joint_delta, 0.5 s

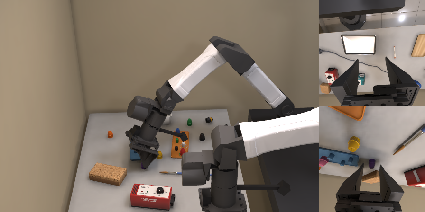R joints 14 40 88 23 91 0, 548 -178 27, 48 11 -87, -24 97 -1, 45. L joints 0 4 98 78 90 1, 306 302 190, 1 0 -100, -2 100 0, 75. Camera 469 1142 1044, 2 -85 -52, -100 0 -4

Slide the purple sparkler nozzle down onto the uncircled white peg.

R501504493499498500461
